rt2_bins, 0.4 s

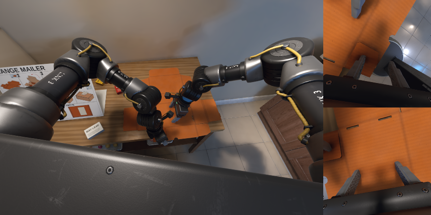R 456 -2 817, -9 33 -94, 97 26 0, 85. L 306 33 826, -3 -25 -97, -83 -54 16, 56. Base. Head 8 60. Camera 111 9 1473, 49 7 -87, 14 -99 0

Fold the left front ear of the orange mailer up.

0 128 128 128 128 128 128 58 190 147 152 145 132 129 115 128 128 128 128 128
